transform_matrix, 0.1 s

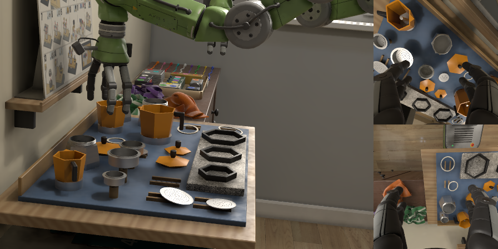R 420 -354 1082, -1 0 -100, 0 100 0, 126, tips 18 -74 147, 18 74 147, -18 74 147, -18 -74 147. L 641 108 998, 2 0 -100, 57 -82 1, 105, tips 18 61 147, 18 -60 147, -18 -60 147, -18 60 147. Base. Camera 344 1445 1329, 8 -96 -26, -99 -10 8
right matrix: -1.000 0.000 -0.008 0.420 0.000 1.000 0.003 -0.354 0.008 0.003 -1.000 1.082; gripper: 0.126; thumb: 0.018 -0.074 0.147; index: 0.018 0.074 0.147; middle: -0.018 0.074 0.147; ring: -0.018 -0.074 0.147
left matrix: 0.818 0.575 0.020 0.641 0.575 -0.818 -0.001 0.108 0.016 0.012 -1.000 0.998; gripper: 0.105; thumb: 0.018 0.061 0.147; index: 0.018 -0.060 0.147; middle: -0.018 -0.060 0.147; ring: -0.018 0.060 0.147
base: 0.000 0.000 0.000

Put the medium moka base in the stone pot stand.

right matrix: -1.000 0.000 -0.001 0.445 0.000 1.000 0.001 -0.368 0.001 0.001 -1.000 1.098
left matrix: 0.514 0.857 0.034 0.653 0.858 -0.514 0.003 0.110 0.020 0.028 -0.999 1.007; gripper: 0.090; thumb: 0.018 0.056 0.147; index: 0.018 -0.049 0.147; middle: -0.018 -0.049 0.147; ring: -0.018 0.049 0.147
